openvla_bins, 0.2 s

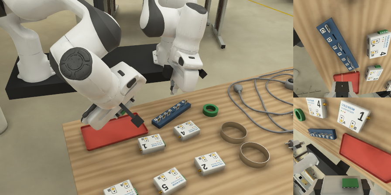R -69 27 742, 26 34 91, -70 71 -7, 55. L 98 -33 878, -19 86 46, 27 50 -82, 0. Camera 610, 1 -81 -59

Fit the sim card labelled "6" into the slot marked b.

128 128 128 128 128 128 143 118 124 119 109 148 153 0
